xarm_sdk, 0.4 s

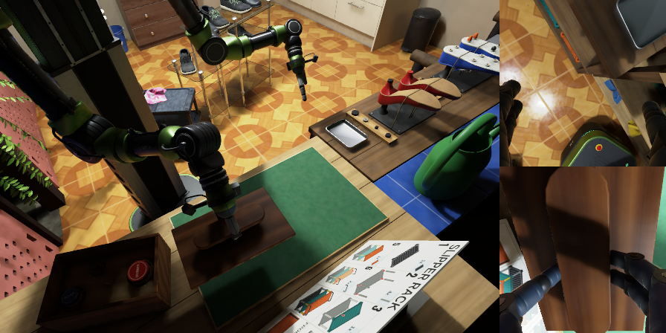R 595 -129 184, 8 -3 -100, -89 45 -8, 46, tips 0 -29 144, 12 33 147, -12 33 146. L 402 590 88, 31 2 -95, 52 -84 15, 126, tips 0 75 145, 12 -74 147, -12 -74 147. Base. Camera 861 -326 780, -43 48 -76, 80 60 -8
right.set_servo_cartesian([595.0, -129.2, 183.9, -175.1, 0.3, -116.6])
right.set_gripper_position(308)
right.move_thumb(0.0, -29.5, 144.5)
right.move_index(11.5, 33.3, 146.6)
right.move_middle(-11.5, 33.4, 146.4)
left.set_servo_cartesian([402.2, 590.5, 88.0, 171.2, -15.9, 34.0])
left.set_gripper_position(850)
left.move_thumb(0.0, 75.2, 145.4)
left.move_index(11.5, -74.1, 146.5)
left.move_middle(-11.5, -74.1, 146.5)
base.move(0.0, 0.0, 0.0)

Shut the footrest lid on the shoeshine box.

right.set_servo_cartesian([526.3, -215.1, 200.7, -174.9, -0.1, -122.5])
right.set_gripper_position(211)
right.move_thumb(0.0, -1.0, 133.5)
right.move_index(11.5, 6.4, 138.6)
right.move_middle(-11.5, 7.9, 139.3)
left.set_servo_cartesian([402.2, 590.8, 87.8, 171.3, -15.9, 34.0])
base.move(0.0, -0.1, 0.0)
